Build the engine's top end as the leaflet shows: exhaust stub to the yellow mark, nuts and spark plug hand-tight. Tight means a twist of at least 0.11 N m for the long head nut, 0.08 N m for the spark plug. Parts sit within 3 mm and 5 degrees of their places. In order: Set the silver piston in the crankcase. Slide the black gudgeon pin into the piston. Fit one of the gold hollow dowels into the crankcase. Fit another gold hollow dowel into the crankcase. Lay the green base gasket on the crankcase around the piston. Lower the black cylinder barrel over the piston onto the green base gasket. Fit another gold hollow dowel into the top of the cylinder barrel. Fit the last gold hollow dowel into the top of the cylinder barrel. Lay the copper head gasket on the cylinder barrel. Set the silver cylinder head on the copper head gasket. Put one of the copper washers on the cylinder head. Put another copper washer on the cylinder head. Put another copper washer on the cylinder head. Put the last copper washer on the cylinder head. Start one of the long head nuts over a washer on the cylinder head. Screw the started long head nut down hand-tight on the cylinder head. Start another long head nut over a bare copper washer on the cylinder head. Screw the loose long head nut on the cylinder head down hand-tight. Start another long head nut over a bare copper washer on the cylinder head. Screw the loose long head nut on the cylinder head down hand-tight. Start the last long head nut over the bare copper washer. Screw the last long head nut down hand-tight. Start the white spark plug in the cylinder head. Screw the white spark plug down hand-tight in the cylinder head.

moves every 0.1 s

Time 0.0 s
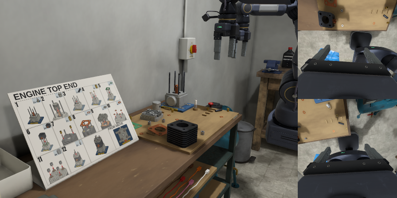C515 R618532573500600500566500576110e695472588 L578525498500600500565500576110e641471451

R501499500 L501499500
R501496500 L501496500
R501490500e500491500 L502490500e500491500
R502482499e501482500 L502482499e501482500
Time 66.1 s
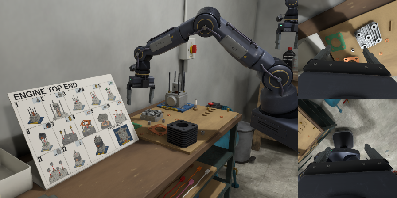C515 R684522586500600500595500530110e748460540 L491584530493600499584506554104e558492497

L478521474502473495500
L482520478501476496500
L486519483500485498500
L490517488500495499500
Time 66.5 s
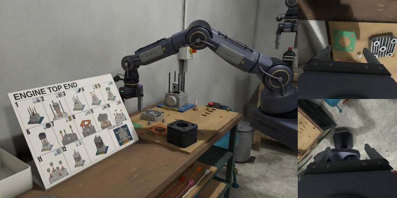C515 R684522586500600500595500530110e748460540 L483593521500600500563500578104e551504497

L495510493
hold
hold
L502499500
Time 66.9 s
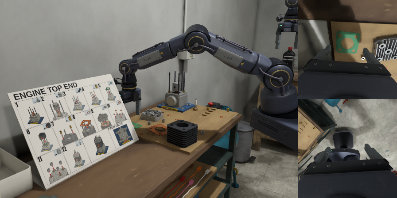C515 R684522586500600500595500530110e748460540 L482596519500600500562500578104e550507497

L501501500
L500510500
L499519500
L500524500e495516498
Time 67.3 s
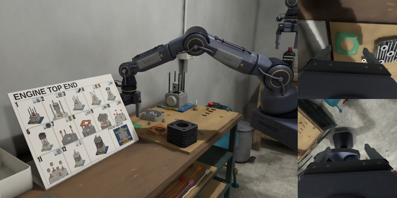C515 R684522586500600500595500530110e748460540 L481600520500600500563500578104e549509497

L500521500
L501513499
hold
hold
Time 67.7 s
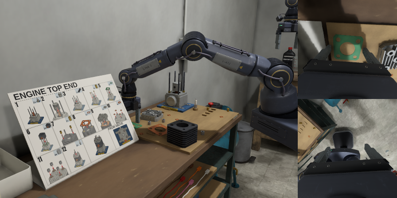C515 R684522586500600500595500530110e748460540 L481606520500600500563500578104e548513497

L501500499500500500473
hold
hold
hold
hold
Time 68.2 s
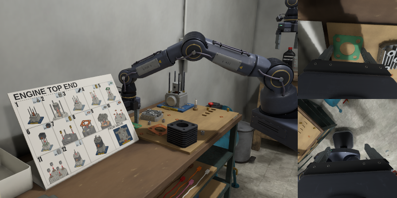C515 R684522586500600500595500530110e748460540 L481606519500600500562500578089e548513496

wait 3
L503486501
L506473504500498500500
L512463513500491501500
L519465520500485500500
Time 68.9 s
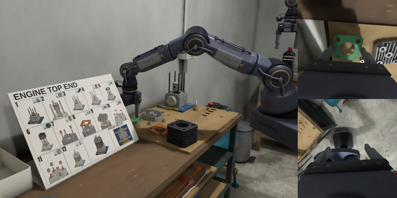C515 R684522586500600500595500530110e748460540 L483598522500600500558500581089e550506497

L522465526500481500500
L524466527500480500500
L525466528500480500500
L525466527500481500500
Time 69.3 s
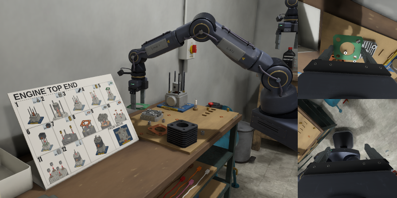C515 R684522586500600500595500530110e748460540 L492584533499600500534500594089e557494502

L524466527500481500500
L524466527501480500500
L525466528501480500500
L525466528500480500500
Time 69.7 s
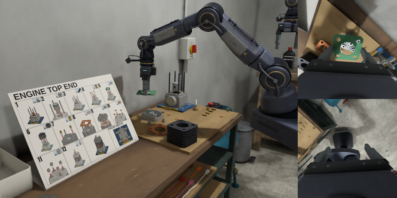C515 R684522586500600500595500530110e748460540 L501570545499600500506500600089e565485505

L525467528500480499500
L525468529500480500500
L526472530500480500500
L527476531500480500500
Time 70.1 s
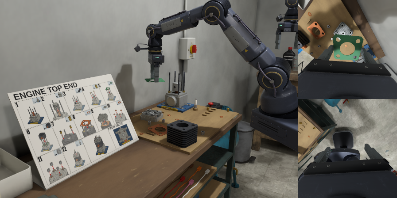C515 R684522586500600500595500530110e748460540 L511558557499600500478500598089e571479510

L527481532501480500500
L529485533501480500500e508496511
L531491535500480500500e506499513
L531495536500481500500
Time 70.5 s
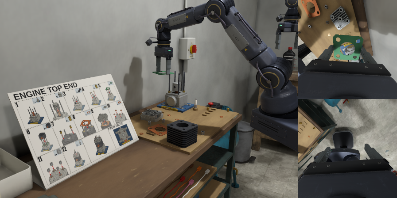C515 R684522586500600500595500530110e748460540 L523552571500600500451500587089e575477515

L532498537500481500500
L532499537501480500500
L532499537501480500500
L530499535501481500500
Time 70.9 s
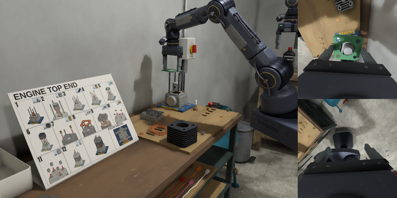C515 R684522586500600500595500530110e748460540 L535552587500600500429499570089e578478523

L525502527500485500500
L516505517500490500500
L508504508
hold
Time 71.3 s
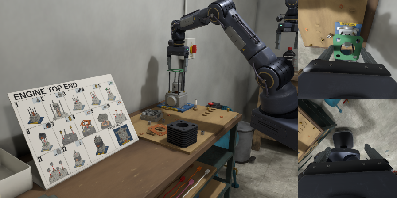C515 R684522586500600500595500530110e748460540 L542553596500600500419500559089e580479529

hold
hold
L500509499
L500519499500499500500
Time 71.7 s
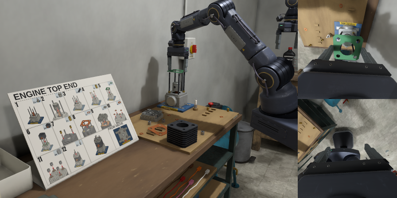C515 R684522586500600500595500530110e748460540 L542556596500600500419500559089e580479529

L500528499
L500528499
L501527498
L501520499
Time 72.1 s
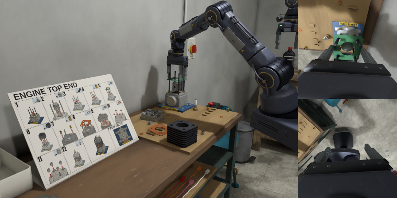C515 R684522586500600500595500530110e748460540 L542567596500600500418500558089e578482531

L501512499
hold
hold
hold
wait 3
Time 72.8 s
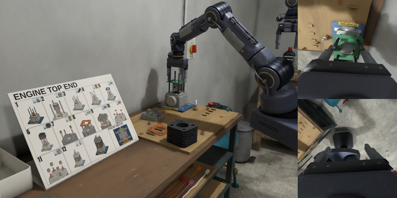C515 R684522586500600500595500530110e748460540 L542569596500600500418500558089e578483531

hold
L501500500
L501502499
L501503499
L501504498
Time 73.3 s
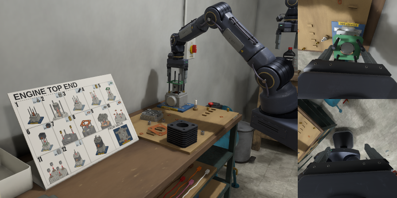C515 R684522586500600500595500530110e748460540 L542570596500600500419500558089e577483532

L501505499
L501505499
L501505499
L500505499
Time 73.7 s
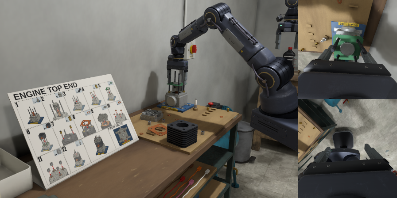C515 R684522586500600500595500530110e748460540 L542573596500600500418500558089e577484532

L500505499
L501504499
L501504499
L501504499
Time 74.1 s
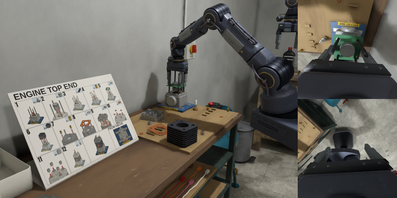C515 R684522586500600500595500530110e748460540 L542575596500600500418500558089e577484533

L501505499
L501505499
L501505499
L500505499
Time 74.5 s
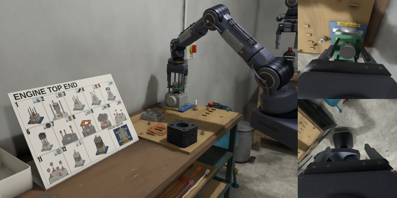C515 R684522586500600500595500530110e748460540 L542577596500600500419500558089e576485533

L500505499
L501505499
L501505500
L501504500
